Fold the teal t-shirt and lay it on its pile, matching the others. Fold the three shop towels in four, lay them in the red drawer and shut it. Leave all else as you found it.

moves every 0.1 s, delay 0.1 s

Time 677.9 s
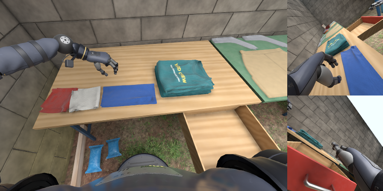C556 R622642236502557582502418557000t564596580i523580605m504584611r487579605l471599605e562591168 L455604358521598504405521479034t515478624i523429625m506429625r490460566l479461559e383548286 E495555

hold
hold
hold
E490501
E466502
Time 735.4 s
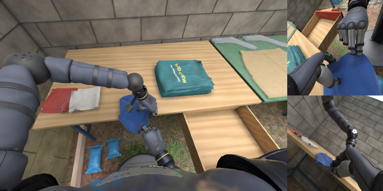C555 R498633290462564566469423556000t515537625i523548625m506548626r490543556l478542551e596615208 L501635314473596507407472524040t515480625i523425626m506425625r490460567l478461560e419554309 E495555

L503501499t500495500i500506500m500505500
L503501499t500495500i500506500m500505500
L503501499t500495500i500506500m500505500
L503501499t500495500i500506500m500505500
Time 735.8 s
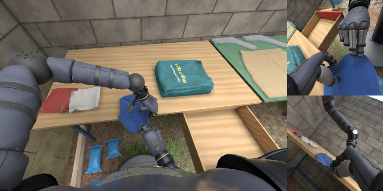C555 R498633290462564566469423556000t515537625i523548625m506548626r490543556l478542551e596615208 L502635314473596507407472524027t515474625i523432626m506432625r490460567l478461560e420554309 E495555

L503500499t500495500i500506500m500505500e503497501
L503500499t500495500i500506500m500505500
L503501499t500495500i500506500m500505500
L503501499t500495500i500506500m500505500
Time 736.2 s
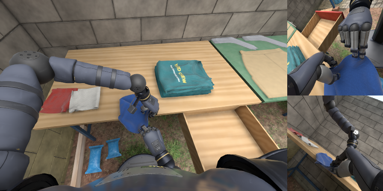C555 R498634290462564566469423556000t515537625i523548625m506548626r490543556l478542551e596616208 L504636313473596507407472524014t515468625i523440626m506438626r490460567l478461560e421554309 E495555

L503501499t500495500i500506500m500505500
L503501499t500495500i500507500m500506500
L503501499t500495500i500507500m500506500
L503501499t500494499i500507498m500506499
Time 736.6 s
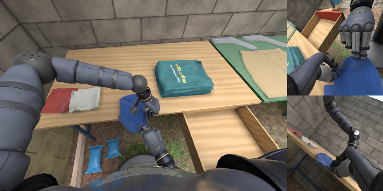C555 R498634290462564566469423556000t515537625i523548625m506548626r490543556l478542551e596616208 L505636313473596507407472524001t515462625i524447626m506445626r490460567l478461560e423555310 E495555

L503501499t500493499m500506499
Lt500492500m500506500
L501500500t500496499i499503499m500504500
Lt501483494i497508497m499508496r500500498l501500499
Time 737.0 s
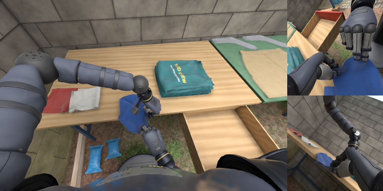C555 R498633290462564566469423556000t515537625i523548625m506548626r490543556l478542551e596616208 L506637313473596507407472524000t515462627i525449626m507448627r490460567l478461560e424555310 E495555

Lt503468487i495515494m498516491r500500497l501500497
Lt505459481i493519491m497519488r500500497
Li492517492r500500497l501500497
Lr500500497
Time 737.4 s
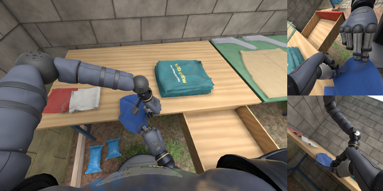C555 R498634290462564566469423556000t515537625i523548625m506548626r490543556l478542551e596616208 L506637313473596507407472524000t515460626i527451625m507449627r490460564l479461557e424555310 E495555

Lr500500497l500500498
R500499501 L499499501r500500497l500500498
R499498503 L498497504499498498500r500500497l500500498
R499496507499499499500 L496494509499496497500l500499498
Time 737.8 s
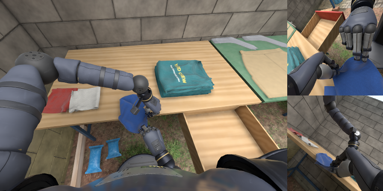C555 R497633290462564566469423556000t515537625i523548625m506548626r490543556l478542551e596616208 L506636313473596507407473524000t515459626i527451625m507449627r490460560l479461554e424555310 E495555

R498493511497499498500 L493491514500495496500r500499498l500499498
R497491514497499498500 L491488518500493496500r500499498
R497490515497499498500 L490487519499492495500l500499499
R498490516497499498500 L490487519499492495500r499499499l500499499
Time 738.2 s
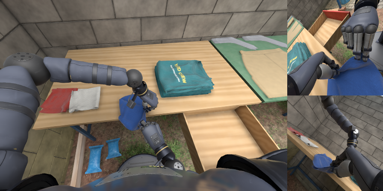C555 R497630295463568563466426558000t515537625i523548625m506548626r490543556l478542551e593618210 L503632320479598504404479515000t515459626i527451625m507449627r491459557l479460552e418555308 E495555

R498490516496498498500 L490489518499493495500e486497495
R498491516496498498500 L491488518499492495500r500499499l500499499
R499490517496498497500 L490488518500490495500r500499499
R499489518496497497500 L489488519501489495500
